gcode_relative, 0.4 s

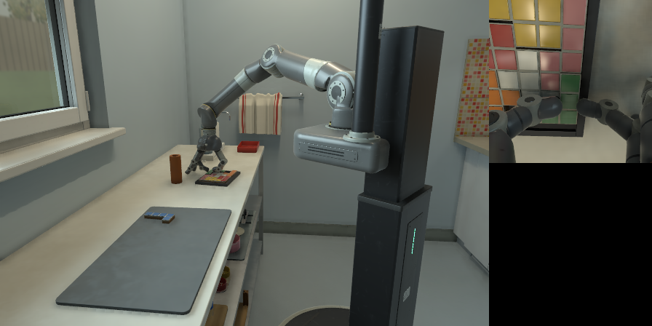R 757 2 27, 2 0 -100, 87 50 2, 16, tips 0 -22 158, 30 103 173, 0 17 161, -30 98 176. Camera -468 965 479, 69 -67 -26, -70 -72 -1

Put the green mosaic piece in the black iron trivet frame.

G91 G1 X1.9 Y0.5 Z-0.7 A0.0 B0.0 C0.0 S1.5
M100 (thumb) 0.0 -2.9 1.4
M100 (index) 0.0 -1.1 1.5
M100 (middle) 0.0 3.9 1.6
M100 (ring) 0.0 1.1 -1.1
